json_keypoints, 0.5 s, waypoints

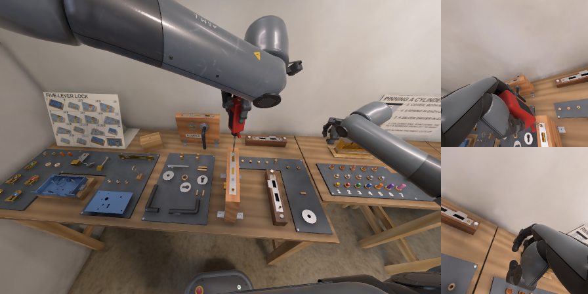R 587 -524 164, 0 0 -100, 92 -39 0, 8, tips 18 29 108, 25 63 109, 6 44 75, -13 40 66. L 521 -88 357, -1 0 -100, -95 -32 1, 35, tips 17 -21 123, 26 -73 124, 6 -73 124, -14 -43 56. Base. Camera 129 -6 613, 70 -5 -71, -7 -100 0
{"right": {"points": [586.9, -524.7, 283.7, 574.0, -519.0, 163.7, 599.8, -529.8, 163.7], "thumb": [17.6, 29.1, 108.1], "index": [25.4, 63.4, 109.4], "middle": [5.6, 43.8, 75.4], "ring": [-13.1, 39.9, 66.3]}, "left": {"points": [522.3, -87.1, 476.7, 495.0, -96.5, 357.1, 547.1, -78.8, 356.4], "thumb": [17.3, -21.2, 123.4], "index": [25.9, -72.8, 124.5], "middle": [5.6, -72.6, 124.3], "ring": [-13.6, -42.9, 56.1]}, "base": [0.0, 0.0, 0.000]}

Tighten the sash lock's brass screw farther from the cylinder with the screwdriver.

{"right": {"points": [588.0, -524.8, 283.3, 574.9, -519.0, 163.3, 601.1, -530.0, 163.3], "thumb": [17.7, 29.2, 108.1], "index": [25.5, 63.5, 109.4], "middle": [5.6, 43.7, 75.6], "ring": [-13.3, 40.0, 65.7]}, "left": {"points": [524.1, -88.0, 469.9, 503.1, -93.8, 350.2, 541.3, -81.3, 349.7], "thumb": [22.7, -67.2, 102.4], "index": [23.9, -46.9, 116.4], "middle": [5.6, -48.1, 114.2], "ring": [-13.5, -43.0, 56.0]}, "base": [0.2, 0.0, 0.000]}
